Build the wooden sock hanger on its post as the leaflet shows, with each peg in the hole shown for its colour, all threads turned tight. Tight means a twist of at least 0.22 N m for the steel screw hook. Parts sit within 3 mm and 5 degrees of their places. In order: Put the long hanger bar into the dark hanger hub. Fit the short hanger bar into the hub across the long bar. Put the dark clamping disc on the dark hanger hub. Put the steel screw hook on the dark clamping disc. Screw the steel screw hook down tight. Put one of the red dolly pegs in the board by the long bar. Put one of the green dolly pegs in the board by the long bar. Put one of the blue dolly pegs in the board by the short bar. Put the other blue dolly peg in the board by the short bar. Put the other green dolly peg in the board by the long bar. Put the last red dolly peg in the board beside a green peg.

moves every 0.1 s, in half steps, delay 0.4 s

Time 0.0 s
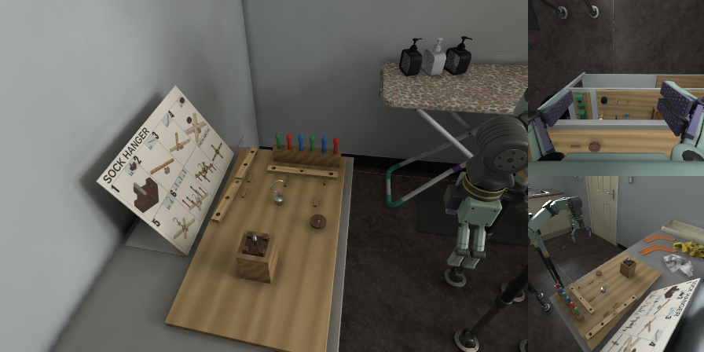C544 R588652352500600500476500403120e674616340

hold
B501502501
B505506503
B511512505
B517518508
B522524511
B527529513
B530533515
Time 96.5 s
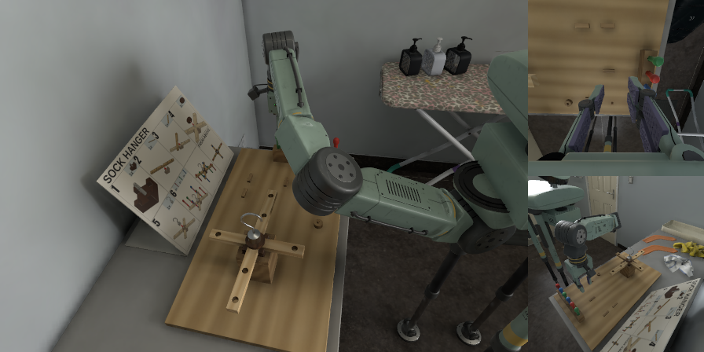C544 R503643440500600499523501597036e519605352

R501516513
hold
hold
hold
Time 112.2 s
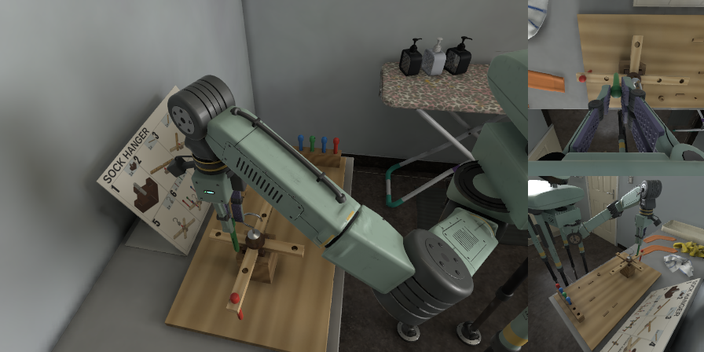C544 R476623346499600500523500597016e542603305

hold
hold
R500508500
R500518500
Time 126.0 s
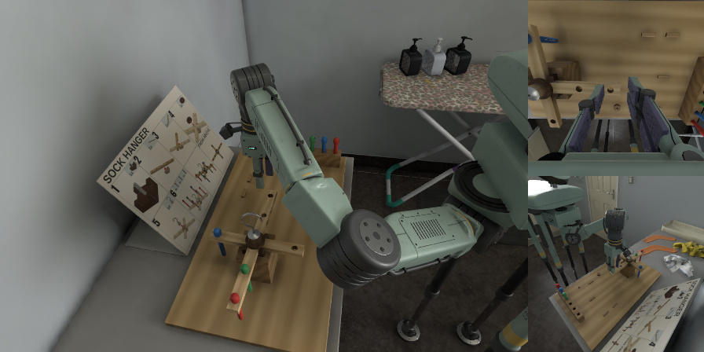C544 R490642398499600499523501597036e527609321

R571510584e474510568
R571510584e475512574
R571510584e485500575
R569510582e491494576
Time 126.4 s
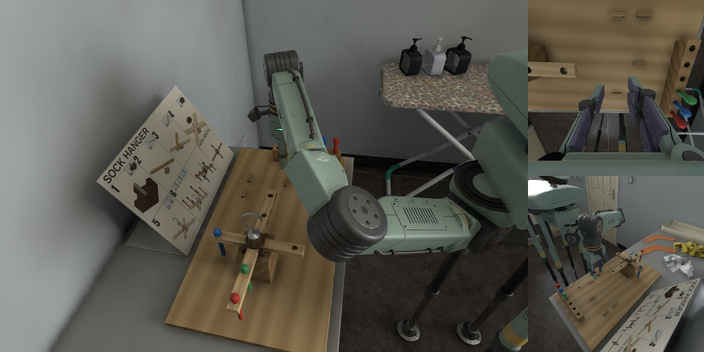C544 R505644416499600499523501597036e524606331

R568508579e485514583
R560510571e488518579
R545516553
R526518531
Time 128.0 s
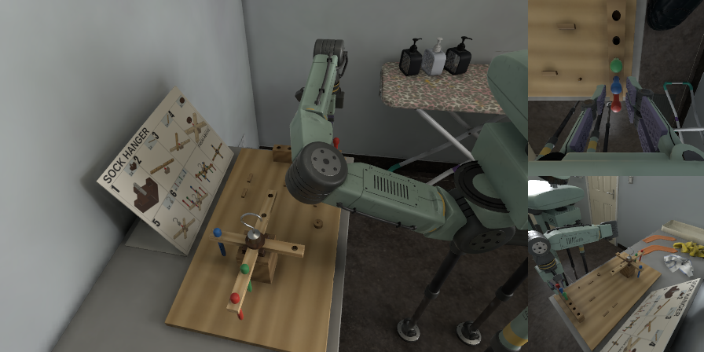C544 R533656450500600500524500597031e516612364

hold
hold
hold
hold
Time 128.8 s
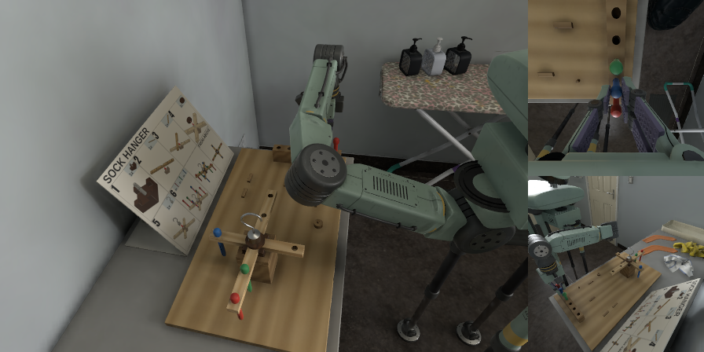C544 R533658450500600500524500597016e516612363

hold
R500480500
R500456500
R500428498e516468504
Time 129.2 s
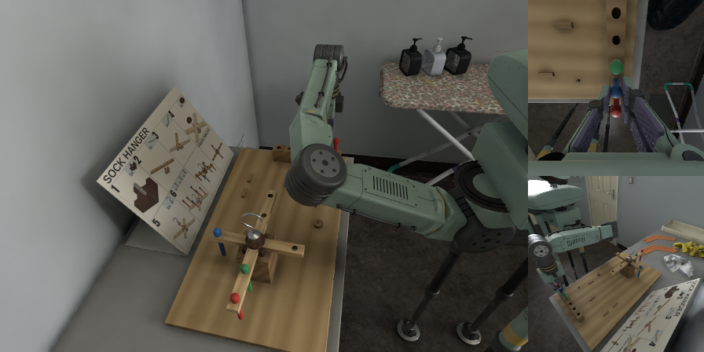C544 R533658450500600500524500597016e516612363

R498414491e519460498
R488422462e515470471
R479444432e508486440
R472468409e503500416
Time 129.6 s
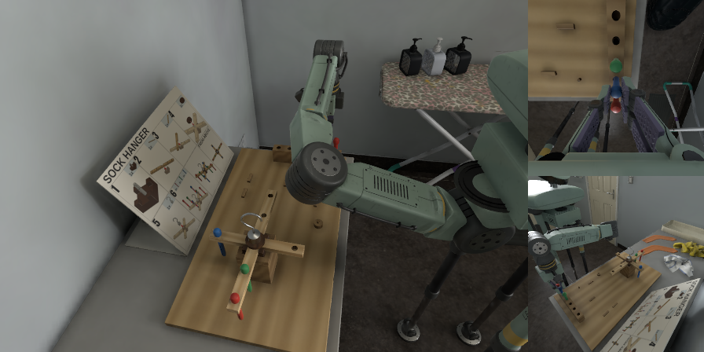C544 R533654450500600500524500597016e516611363

R469480401e503510408
R470488397e505516407
R470490397e509520408
R468490396e514522411
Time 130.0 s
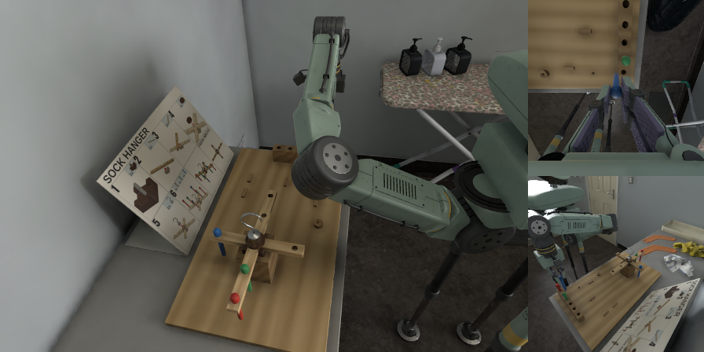C544 R531638443500600500524500597016e519605358

R468490396e522518413
R468488396e540500407
R470488397e548494408
R469488394e560488409
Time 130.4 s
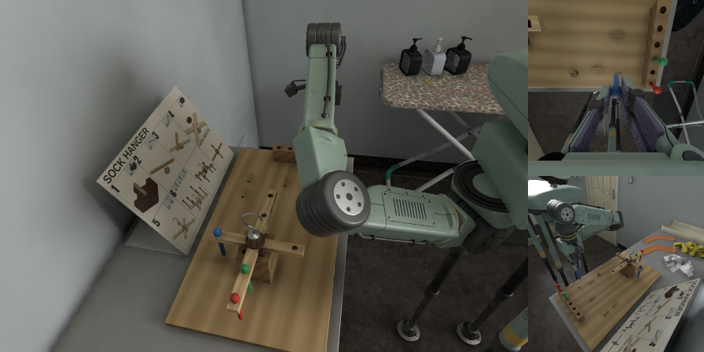C544 R525635422499600501524499597016e521608338

R470488399e553500420
R470488397e558498427
R468488396e561498432
R468486396e565492439
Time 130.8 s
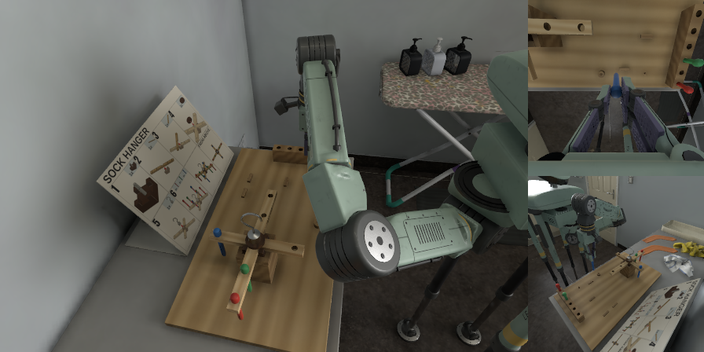C544 R518632400500600500524500597016e528609318

R468486398e564492447
R471488401e555498455
R474490410e547500464
R480496434e534500475
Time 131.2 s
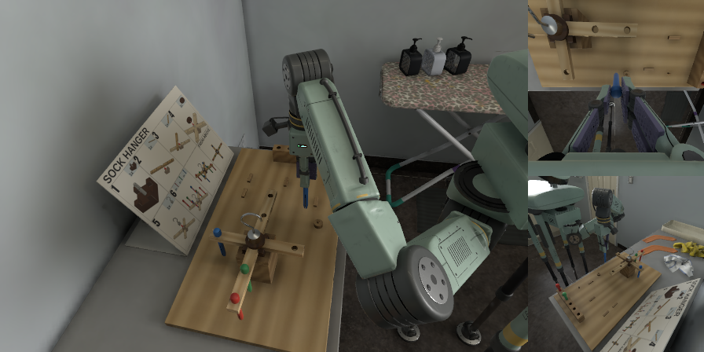C544 R512630378500600500524500597016e540609302

R487502458e522500486
R492504480
hold
hold
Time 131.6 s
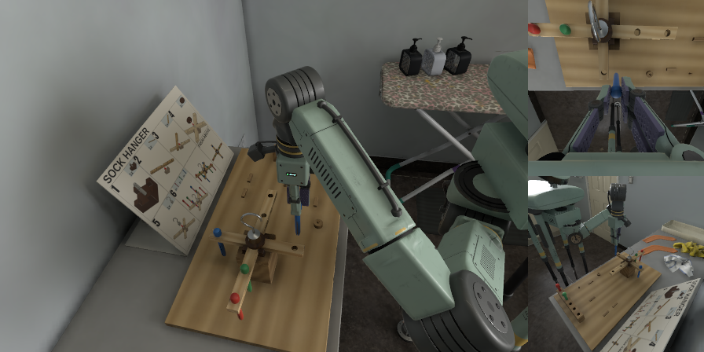C544 R506627356500600500524500597016e554608291

hold
hold
R502510502
R502518502
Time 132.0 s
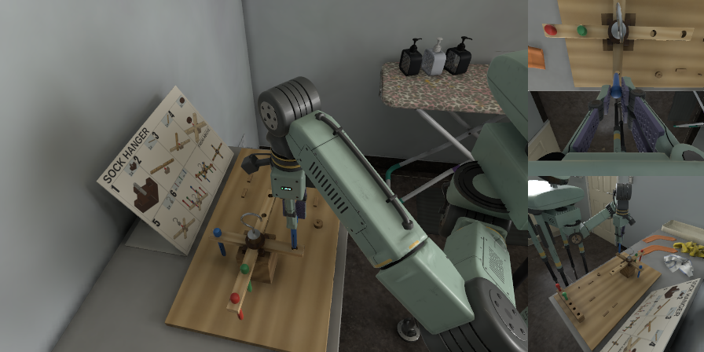C544 R504627352500600500524500597016e555609290

R500526502
R500532500e504510491
R500548500e522498486
R500562500e526500483
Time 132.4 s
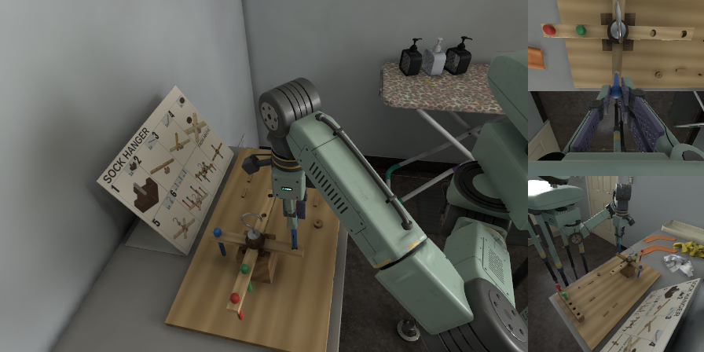C544 R505629352500600500524500597016e555609290

R500568500e516518483
R500568500e504530484
R500554500e501528486
R500538500e500518492
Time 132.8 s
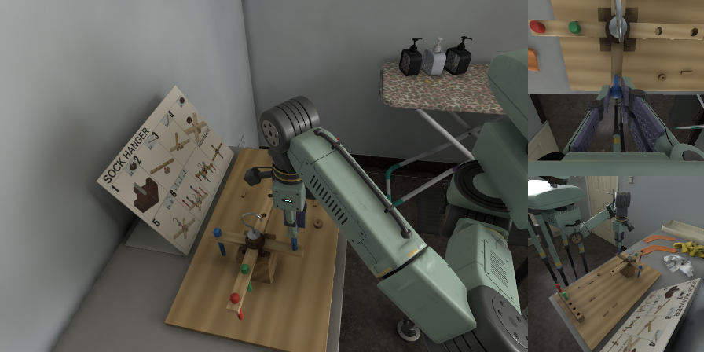C544 R505639352500600499524501597016e558611288

R500518500
hold
hold
hold
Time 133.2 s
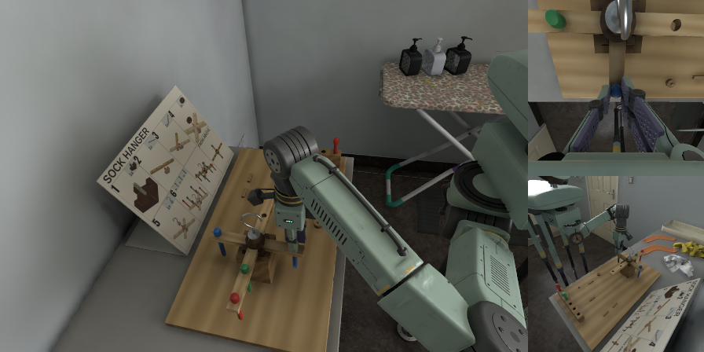C544 R505650352500600500524500597016e558615285

R500500500500500498514
hold
hold
hold
hold
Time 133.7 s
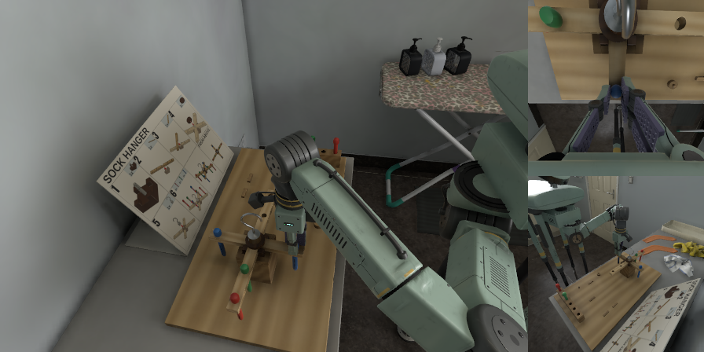C544 R505651352500600500524500597016e559616285

hold
hold
hold
R500478500
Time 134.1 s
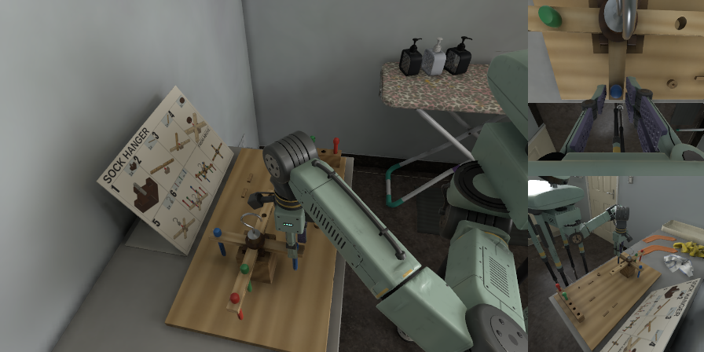C544 R505651352500600500524500597030e558616285

R501456504500500500506
R506440526e493462521
R512442554e482452535
R516466582e470456542
R520492601e460464548
R521510607
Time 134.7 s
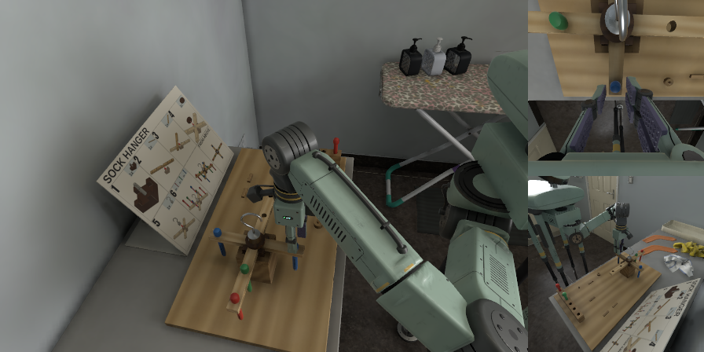C544 R505645353500600500524500597032e558615286

R522512610e434498557
R522512608
R522512608e433504569
R522512608e434508575
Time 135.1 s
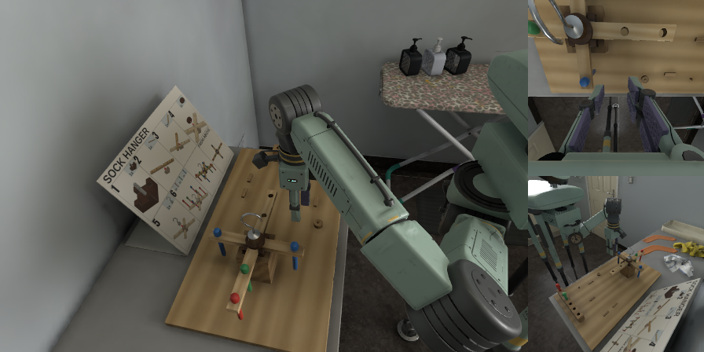C544 R509640374500600499524500597036e549604298

R522512610e440502583
R521512607e439512589
R522510608e446510594
R522512610e457504597
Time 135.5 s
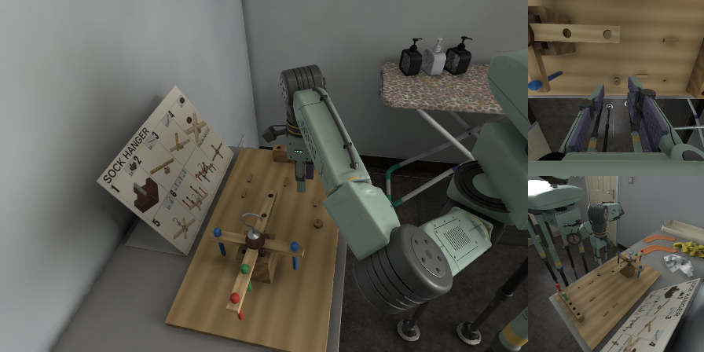C544 R513642394500600499524501597036e538604308

R522512608e460512602
R522512608e466514603
R522512608
R521512603
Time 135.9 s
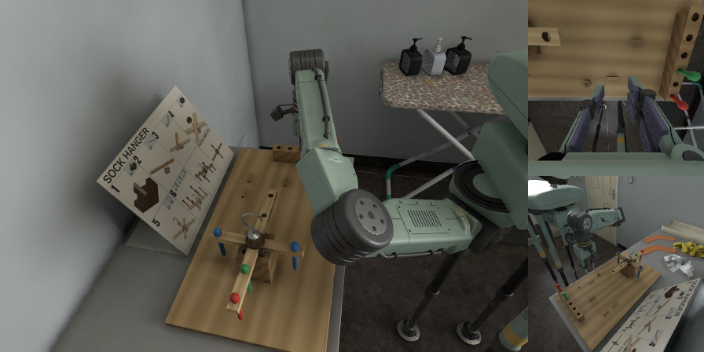C544 R518645420501600499524501597036e523605333

R520510593e499494586
R511516566
R506518538
R503514515
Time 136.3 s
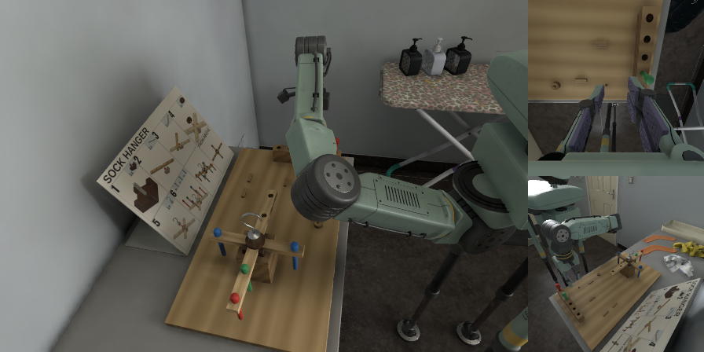C544 R522647440501600499524501597036e519607350

R499506504
hold
hold
R500514500502500502495
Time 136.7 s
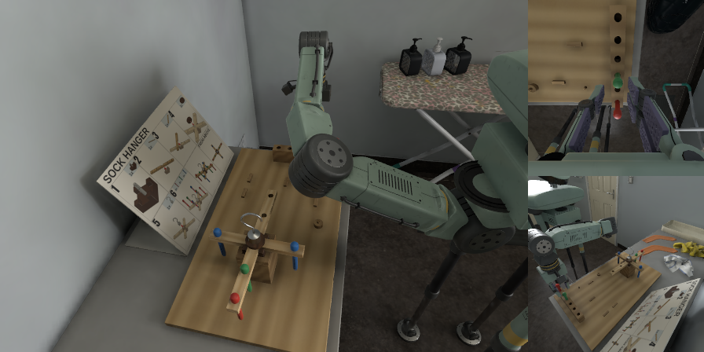C544 R525650452501600499524501597036e518607364

R500530500
R498538500500500500500
R498532500
R500518500
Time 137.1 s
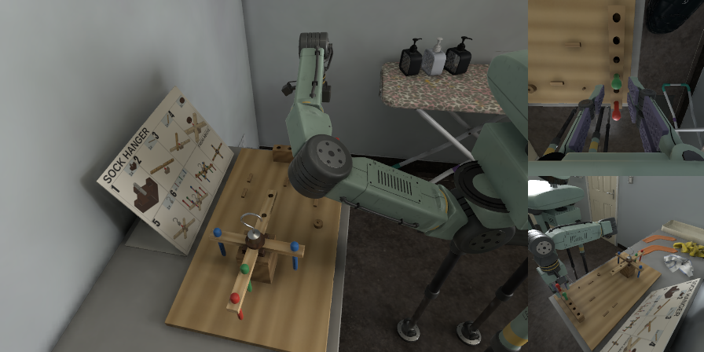C544 R525651452500600500524500597036e518608364

hold
hold
R500500500500500500469
hold
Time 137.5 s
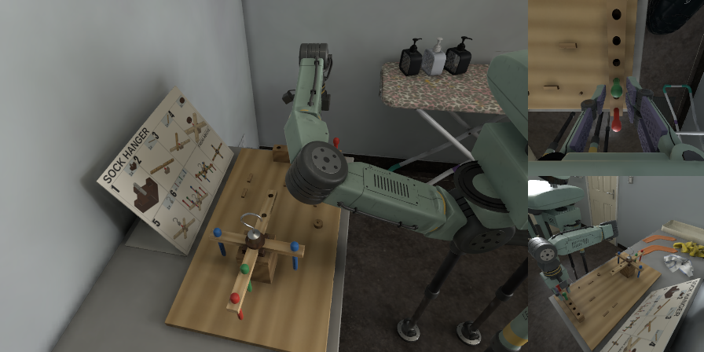C544 R524658452500600500524500597031e516611363

hold
hold
hold
hold
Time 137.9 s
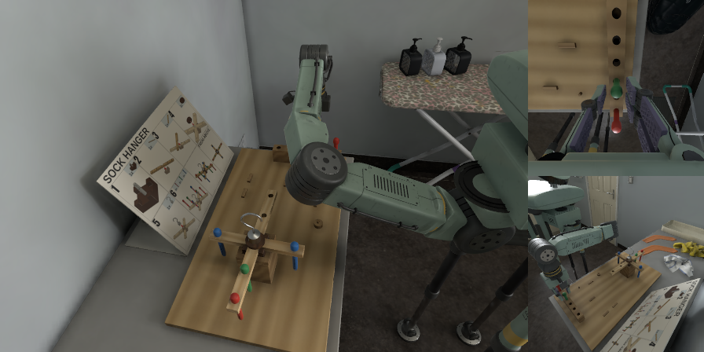C544 R524658452500600500524500597028e516611363

hold
hold
hold
hold
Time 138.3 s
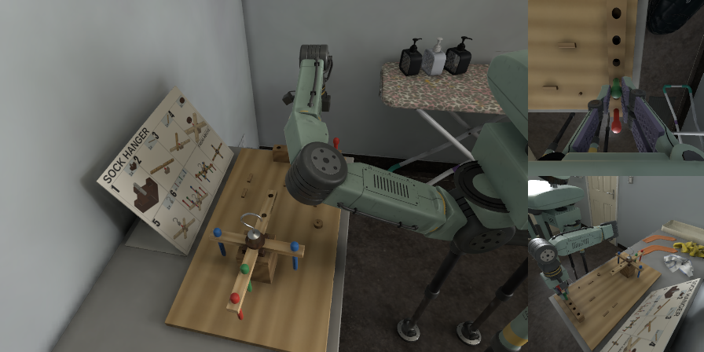C544 R524658452500600500524500597016e516611363

R500478500e508484502
R500452500e512474503
R500424498e517466506
R496410491e520462503
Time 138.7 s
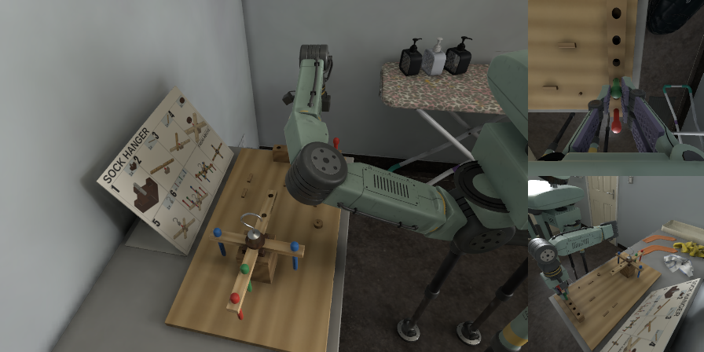C544 R524658452500600500524500597016e516611363

R480420463e514470475
R465442430e507484442
R455464410e504496421
R453474403e505504417
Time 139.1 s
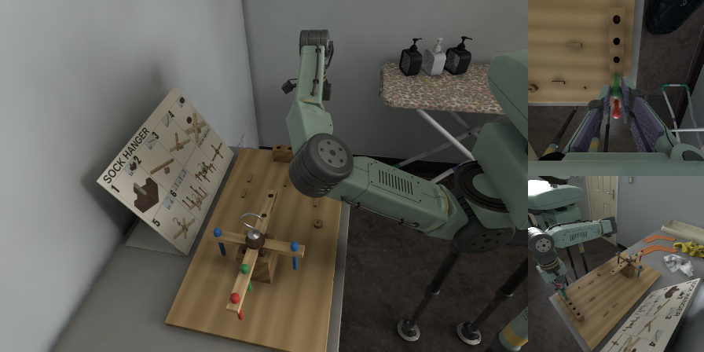C544 R524646452500600500524500597016e518607364

R451476401e507508417
R451478401e510510422
R451482401e513510427
R450482398e515512427
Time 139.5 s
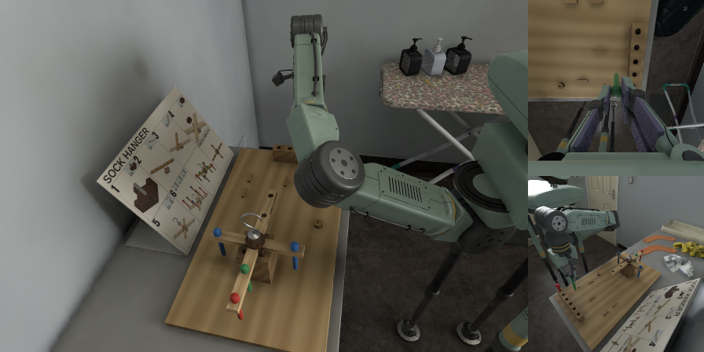C544 R516634435500600501524499597016e521603349

R451484401e518514432
R451486401e519516437
R451490401e520514439
R451492401e528504439
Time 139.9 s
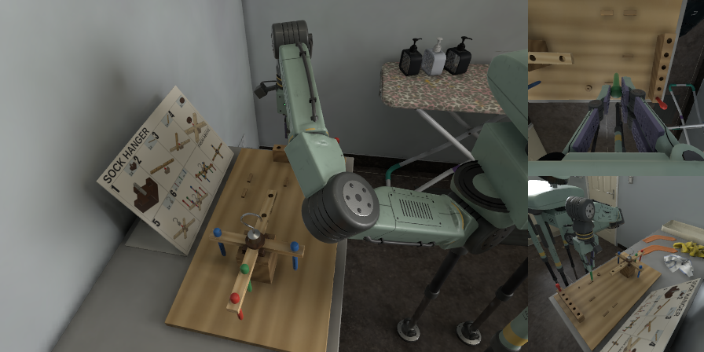C544 R506630413500600501524499597016e523606332

R453496403e531498446
R457498410e532498452
R465500430e525498465
R476500451e518496477
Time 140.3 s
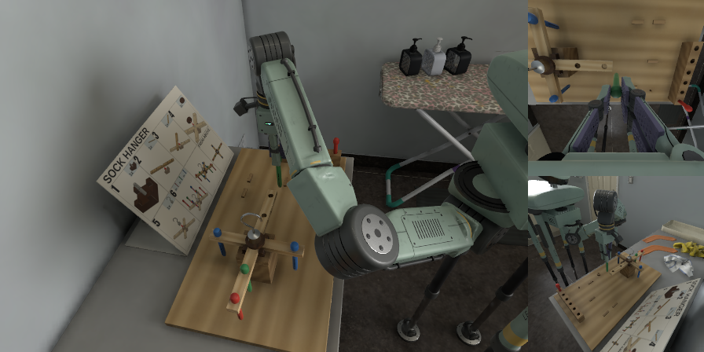C544 R497628395500600501524499597016e527608322

R489500477
R495500493
hold
hold
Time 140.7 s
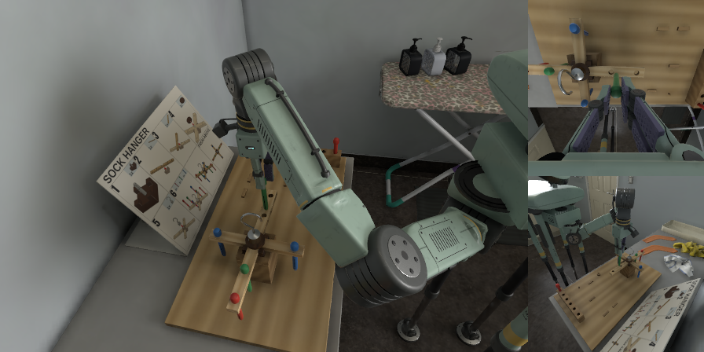C544 R489627378500600501524499597016e533608312

R500508500
R500518502
R500526502
R500534500
R500548500e502520484
